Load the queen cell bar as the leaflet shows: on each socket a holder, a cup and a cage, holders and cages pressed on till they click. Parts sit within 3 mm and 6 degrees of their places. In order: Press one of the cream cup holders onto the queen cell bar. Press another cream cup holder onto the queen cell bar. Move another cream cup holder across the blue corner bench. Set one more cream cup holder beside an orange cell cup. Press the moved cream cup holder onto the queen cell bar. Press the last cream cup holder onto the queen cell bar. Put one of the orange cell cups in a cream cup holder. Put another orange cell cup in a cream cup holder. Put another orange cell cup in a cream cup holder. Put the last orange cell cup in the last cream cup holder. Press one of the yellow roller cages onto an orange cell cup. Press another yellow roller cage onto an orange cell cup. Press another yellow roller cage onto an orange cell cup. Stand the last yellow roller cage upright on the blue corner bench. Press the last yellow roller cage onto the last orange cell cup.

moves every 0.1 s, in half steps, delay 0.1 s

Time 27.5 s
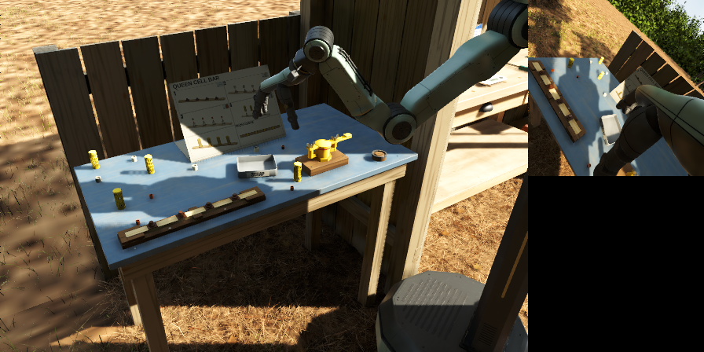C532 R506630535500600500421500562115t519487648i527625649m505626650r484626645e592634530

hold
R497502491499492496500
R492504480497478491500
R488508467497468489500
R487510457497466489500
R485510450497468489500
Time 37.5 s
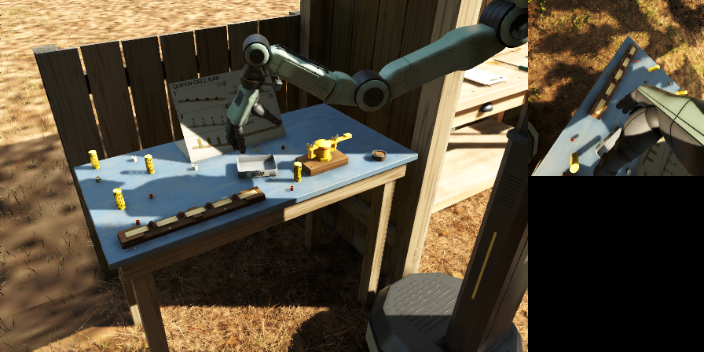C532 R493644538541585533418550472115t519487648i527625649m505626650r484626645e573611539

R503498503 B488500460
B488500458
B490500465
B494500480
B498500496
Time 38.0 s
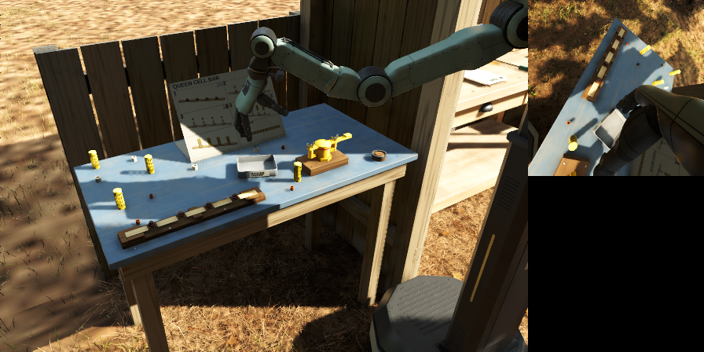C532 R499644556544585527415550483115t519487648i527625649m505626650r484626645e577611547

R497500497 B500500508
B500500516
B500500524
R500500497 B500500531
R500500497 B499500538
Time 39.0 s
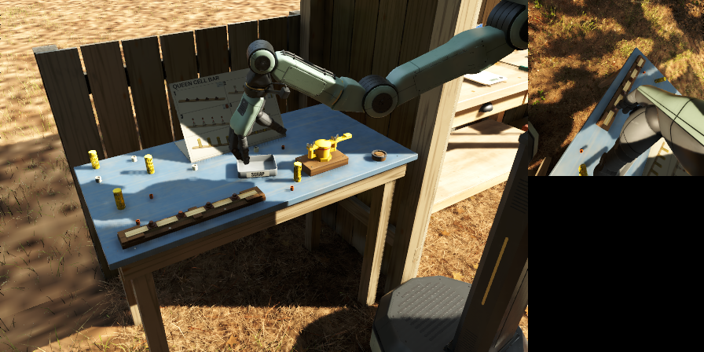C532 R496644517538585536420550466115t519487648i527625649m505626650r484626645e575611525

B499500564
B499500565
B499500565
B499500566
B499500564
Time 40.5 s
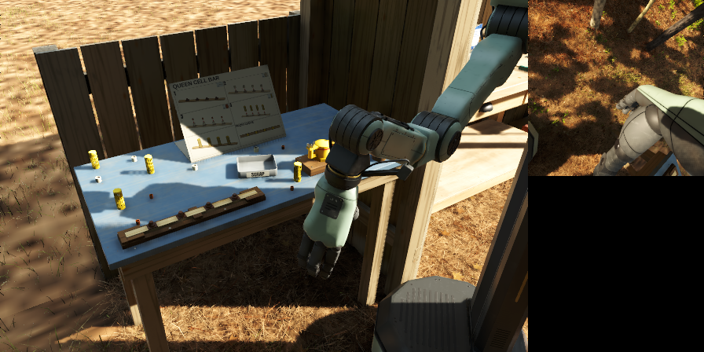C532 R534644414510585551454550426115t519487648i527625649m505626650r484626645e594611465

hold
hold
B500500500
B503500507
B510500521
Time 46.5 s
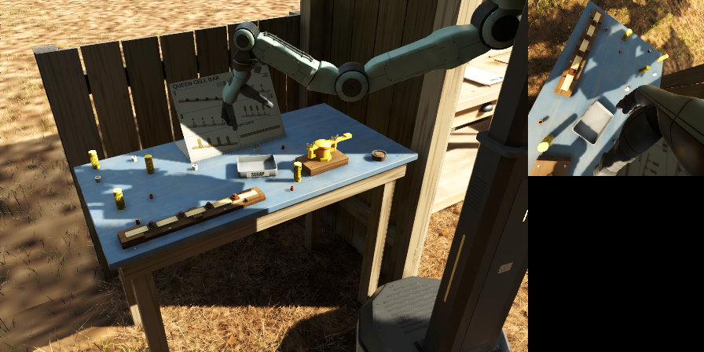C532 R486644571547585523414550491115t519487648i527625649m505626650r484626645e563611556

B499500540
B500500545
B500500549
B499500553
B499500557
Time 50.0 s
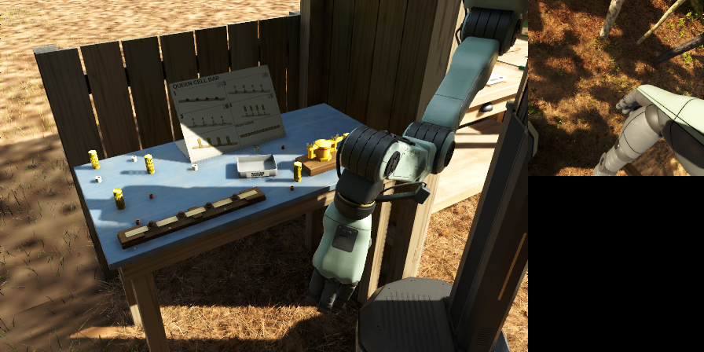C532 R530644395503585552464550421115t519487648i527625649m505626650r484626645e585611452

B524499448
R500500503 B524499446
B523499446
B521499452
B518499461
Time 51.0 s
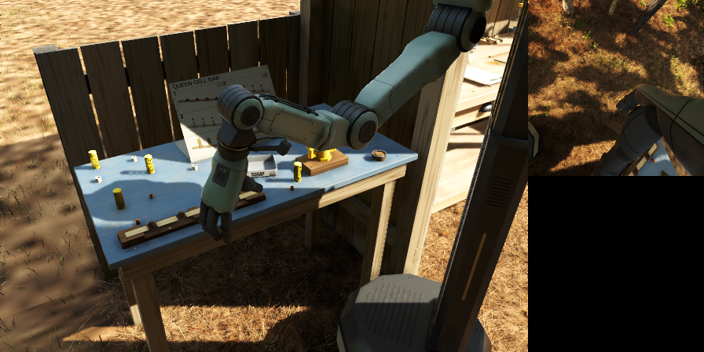C532 R484644440518585549444550433115t519487648i527625649m505626650r484626645e551611482

hold
hold
B500500496
B500500488
B499500477
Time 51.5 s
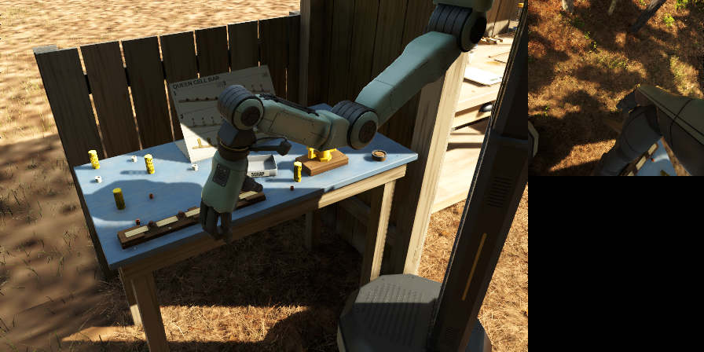C532 R484644441518585549444550434115t519487648i527625649m505626650r484626645e551611482

B498500467
R499500504 B498500458
R500498503 B499500451
R500498503 B498500445
B498500441
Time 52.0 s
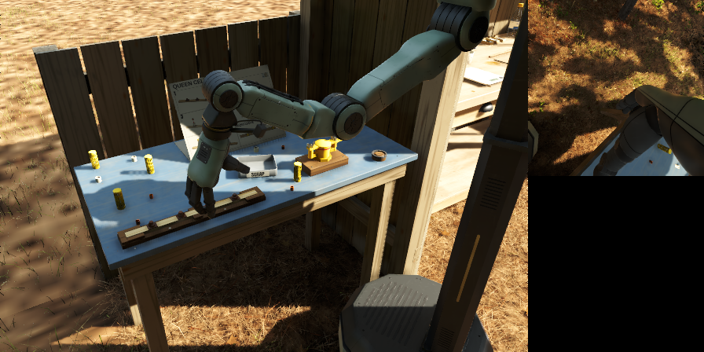C532 R472644470526585545433550445115t519487648i527625649m505626650r484626645e545611499

B498500439
R501500501 B498500438
B498500440
B498500444
B498500449
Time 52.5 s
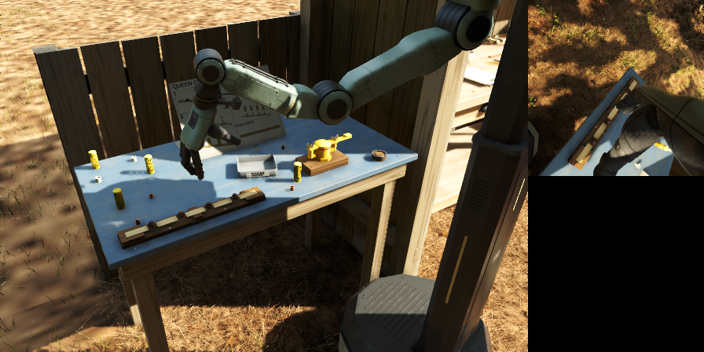C532 R464644511536585538422550461115t519487648i527625649m505626650r484626645e542611522

B498500455
R500500497 B499500464
B499500473
B499500484
R500500497
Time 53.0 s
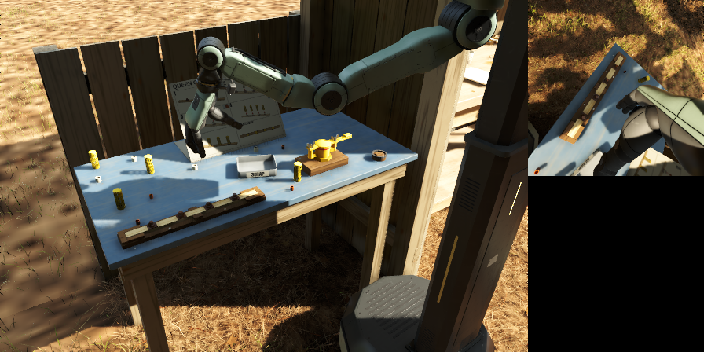C532 R464644532540585533418550471115t519487648i527625649m505626650r484626645e542611534

R501498496
hold
R500500500
hold
hold
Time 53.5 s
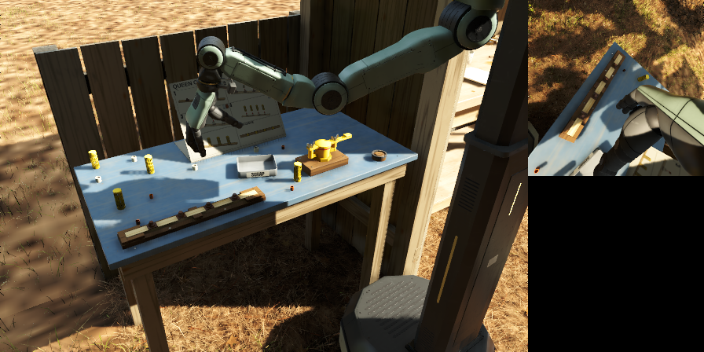C532 R464644532540585533418550472115t519487648i527625649m505626650r484626645e543611534

R501500496
R515502475494498506500
R529502452490496513500
R542504431488496514500
R551506415487496513500
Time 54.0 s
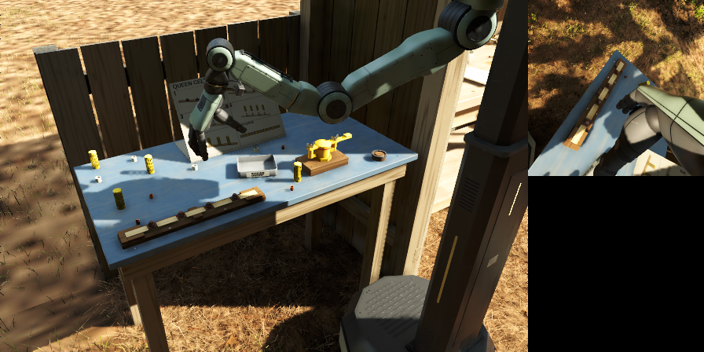C532 R467644525534589530416543468115t519487648i527625649m505626650r484626645e546617532

R557510409489496511500
R561510413489496511500
R566508419489496511500
R571508423487496513500
R576510426486496511500
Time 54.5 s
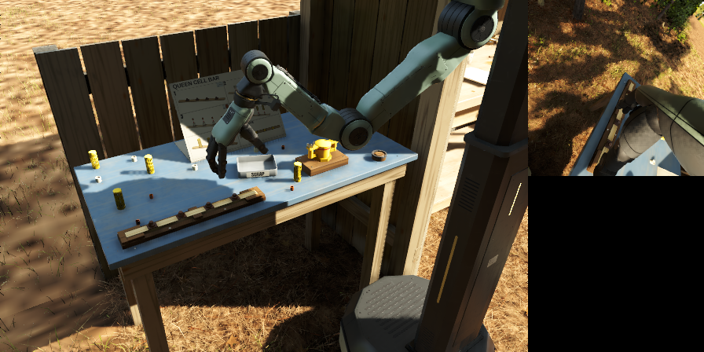C532 R483647501520596520412527460115t519487648i527625649m505626650r484626645e560634524

R580510431487496510500
R585510435487494510500
R587510441487494510500
R591510445487496510500
R591508451487496510500
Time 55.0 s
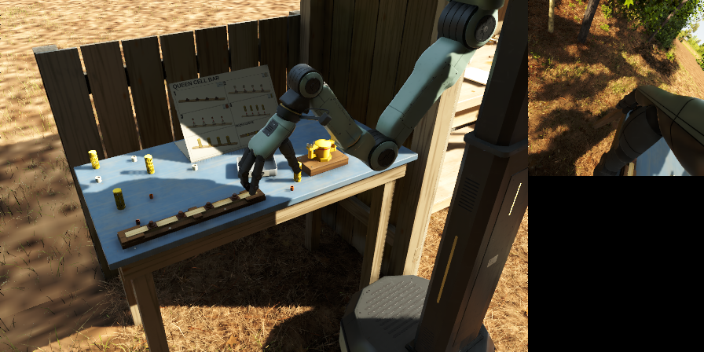C532 R506649482508599509412511454115t519487648i527625649m505626650r484626645e578649519

R574506462487496510500
R553506474489496508500
R529504486
hold
R499502499499500499500
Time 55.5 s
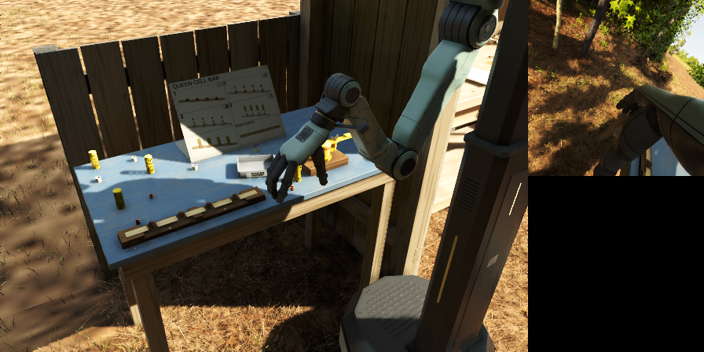C532 R521651474499600500413500451115t519487648i527625649m505626650r484626645e594658520

hold
hold
hold
B500500497
B500500492
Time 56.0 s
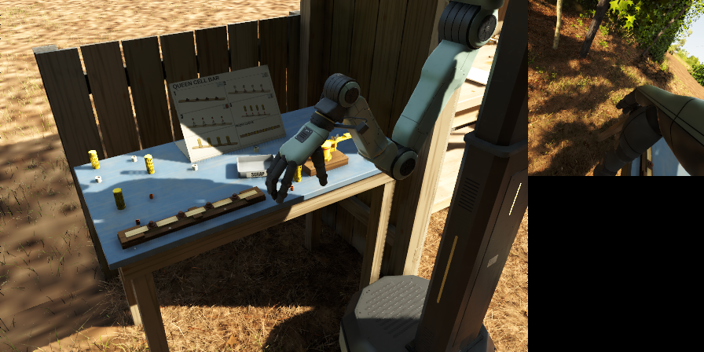C532 R521651474500600500413500451115t519487648i527625649m505626650r484626645e594658520

B500500487
B500500482
B499500477
R500498503 B499500472
B500500467
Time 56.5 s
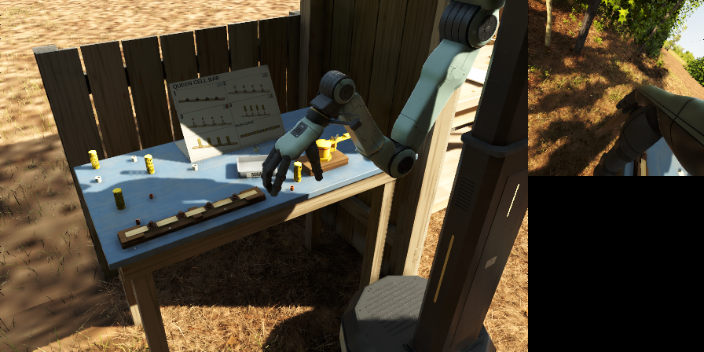C532 R517651482500600500410500456115t519487648i527625649m505626650r484626645e593658523

B500500463
B499500459
B499500454
B499500450
B499500447
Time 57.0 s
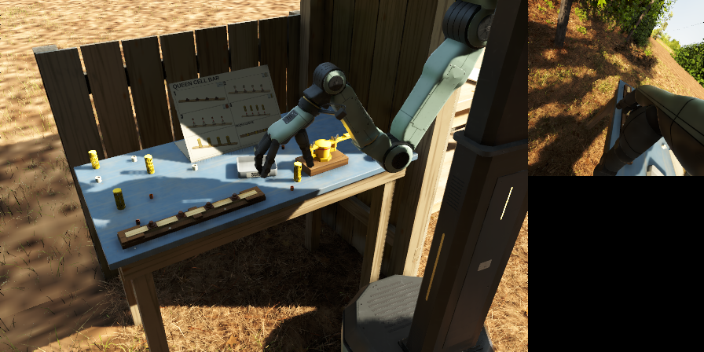C532 R512651503500600500404500471115t519487648i527625649m505626650r484626645e594658531

B499500444
B499500441
R501500501 B499500439
B499500436
B499500434
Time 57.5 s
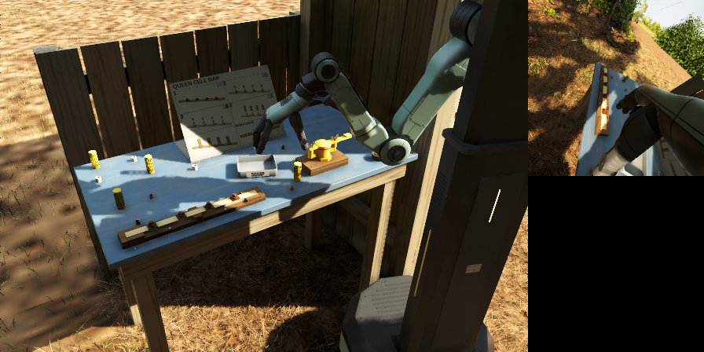C532 R511651536500600500400500496115t519487648i527625649m505626650r484626645e597658544

B499500433
B499500432
R500500500 B499500431
B499500431
B499500431
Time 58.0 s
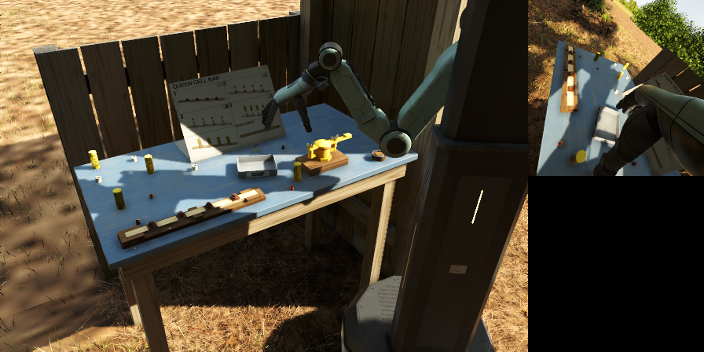C532 R517651567500600500402500520115t519487648i527625649m505626650r484626645e602658553

B498500432
B498500432
B499500433
B499500435
B499500438
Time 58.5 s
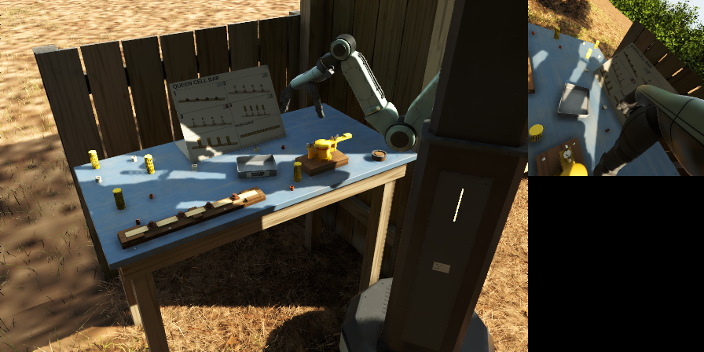C532 R532651599500600500410500545115t519487648i527625649m505626650r484626645e611658563

B499500440
B499500443
B499500445
B499500449
B499500453
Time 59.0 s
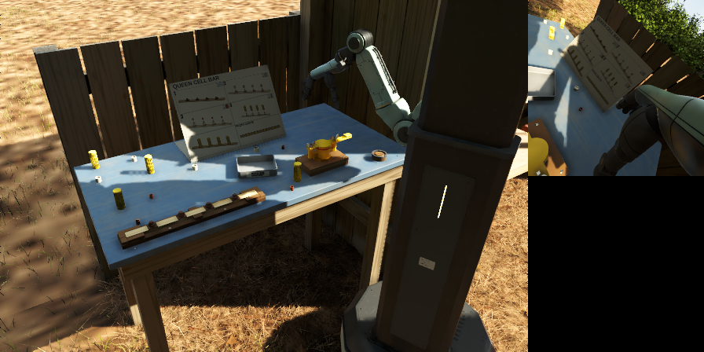C532 R552651621500600500423500563115t519487648i527625649m505626650r484626645e620658569

B499500457
R499500499 B500500461
B500500465
B499500470
B499500475
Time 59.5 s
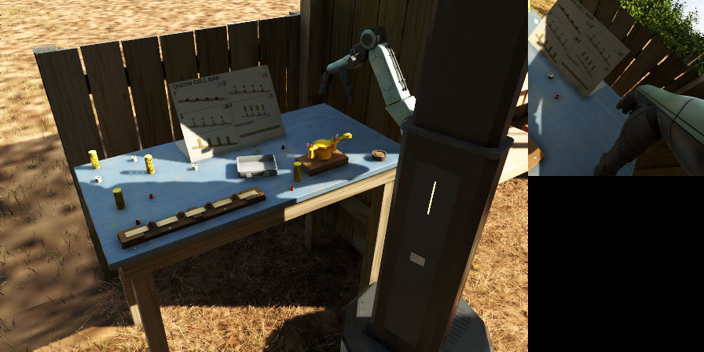C532 R568651634500600500433500574115t519487648i527625649m505626650r484626645e628658573

B500500480
B500500485
R499500499 B500500490
R499500499
B494500504
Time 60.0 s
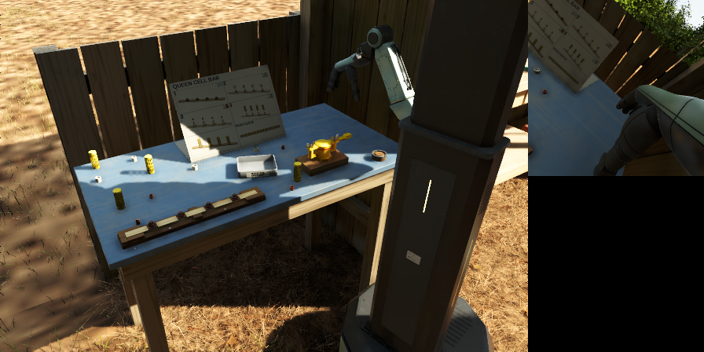C532 R574651639500600500438500578115t519487648i527625649m505626650r484626645e631658573

B482500514
B470499523
B467499526
B472499521
B485500510
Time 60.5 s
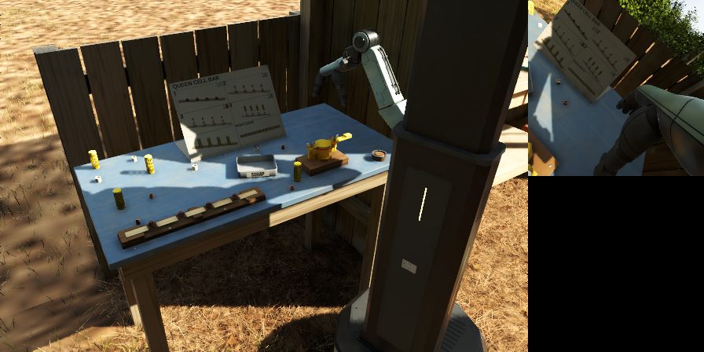C532 R556651624500600500433500574115t519487648i527625649m505626650r484626645e620658565

B497500503
B501500504
B501500509
B500500514
B500500518
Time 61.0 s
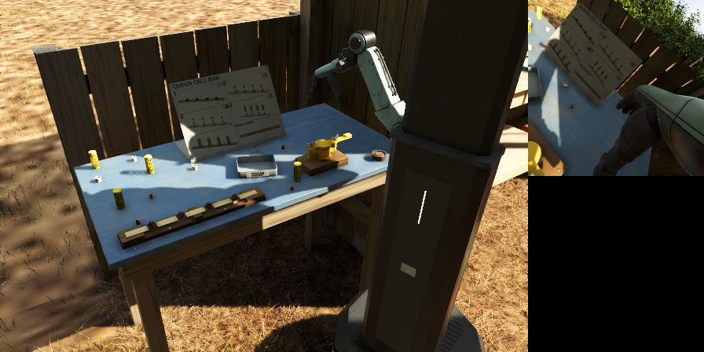C532 R553651622500600500431500572115t519487648i527625649m505626650r484626645e616658562

B500500521
R503500503 B500500524
B500500528
B500500531
B500500535
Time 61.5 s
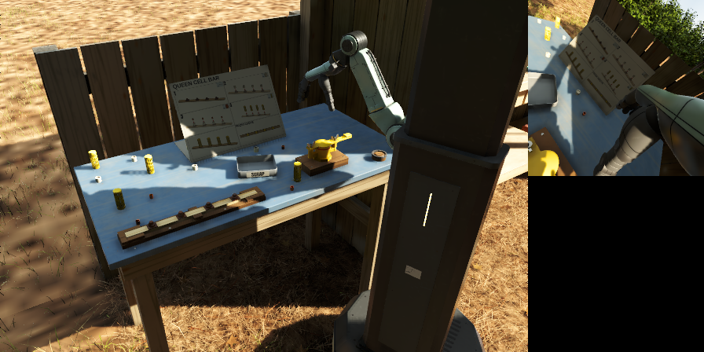C532 R543651613500600500424500565115t519487648i527625649m505626650r484626645e612658560

B500500538
R500500500 B500500541
B500500544
B500500548
B500500551
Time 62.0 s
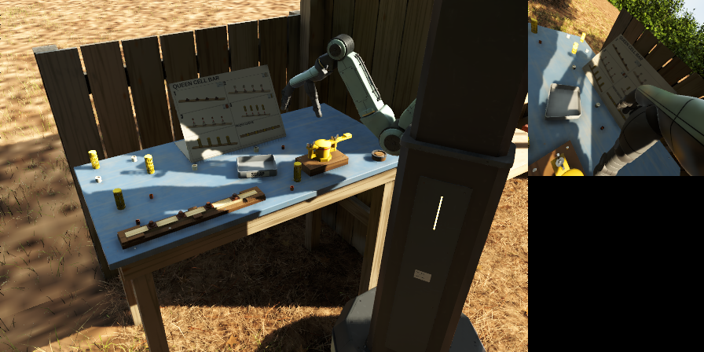C532 R528651598500600500415500553115t519487648i527625649m505626650r484626645e605658556

B500500553
B500500555
B500500558
B500500560
B500500562
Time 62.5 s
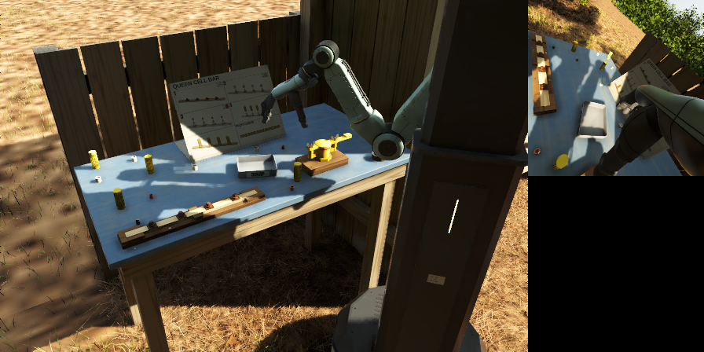C532 R513651573500600500406500533115t519487648i527625649m505626650r484626645e597658549

B500500564
R501498499 B500500565
B500500567
B500500568
B500500569
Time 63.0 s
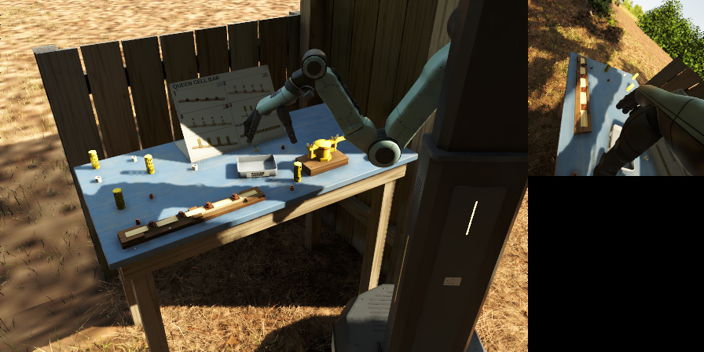C532 R501651537500600500400500506115t519487648i527625649m505626650r484626645e588658536

R500500500 B500500570
B500500571
B500500571
B500500571
B500500570
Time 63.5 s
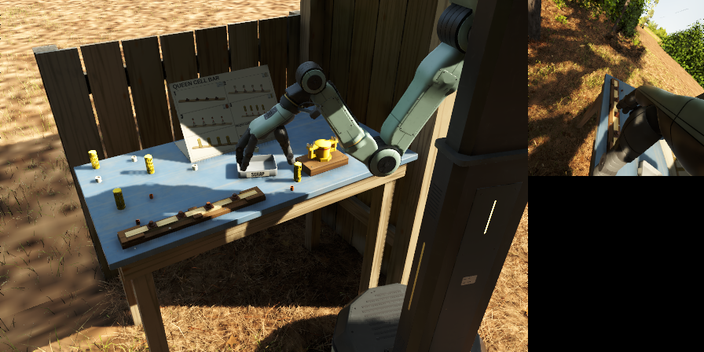C532 R499651504500600500402500482115t519487648i527625649m505626650r484626645e584658525

B500500570
B500500570
B500500569
B500500568
B500500567
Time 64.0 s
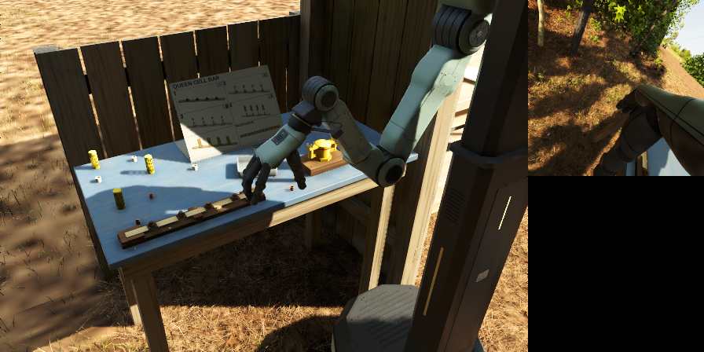C532 R507651468500600500410500456115t519487648i527625649m505626650r484626645e582658511

B500500566
B500500564
B500500562
B500500560
B500500558
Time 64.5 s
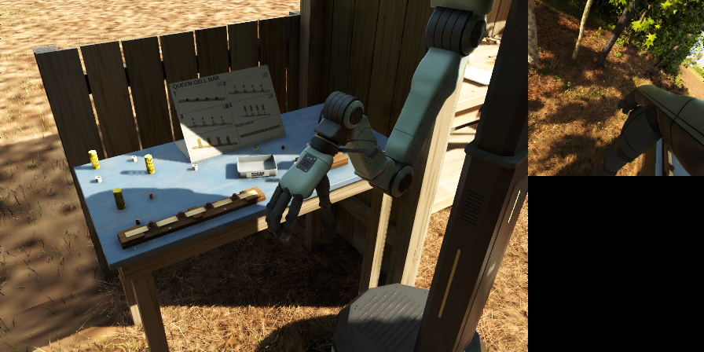C532 R522651438500600500424500435115t519487648i527625649m505626650r484626645e584658498

B500500556
B500500554
B500500551
B500500547
B500500545
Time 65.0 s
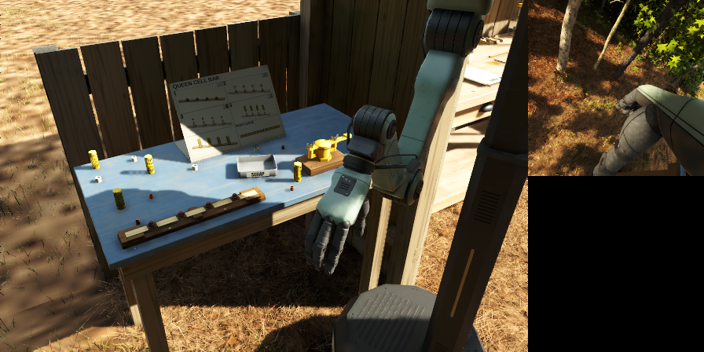C532 R540651416500600500439500421115t519487648i527625649m505626650r484626645e589658488

B500500542
B500500538
R499500501 B500500535
B500500532
B500500528
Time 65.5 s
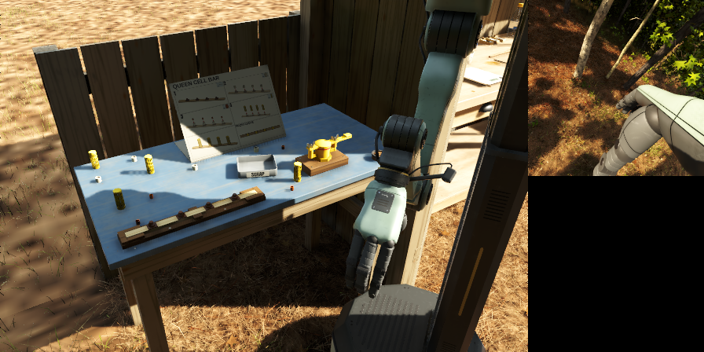C532 R556651403500600500452500412115t519487648i527625649m505626650r484626645e593658481

B500500524
B500500521
B500500517
R499500501 B500500513
B500500509
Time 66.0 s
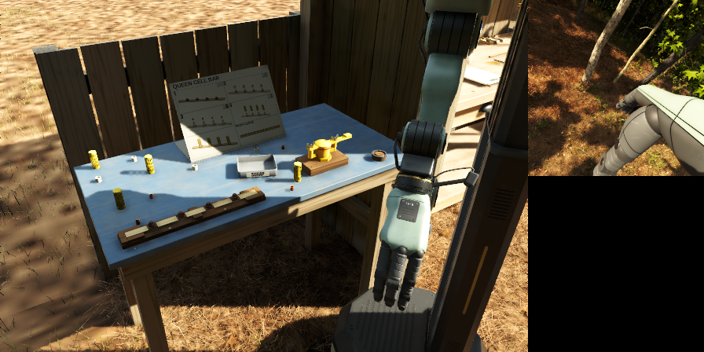C532 R565651397500600500459500409115t519487648i527625649m505626650r484626645e596658478

B500500506
hold
hold
hold
B502500501
B511500508
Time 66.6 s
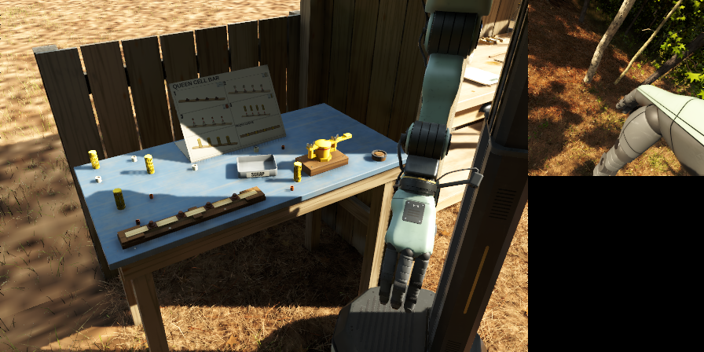C532 R567651396500600500461500408115t519487648i527625649m505626650r484626645e597658477

B525500519
B534501526
B535501526
B527500519
B513500508
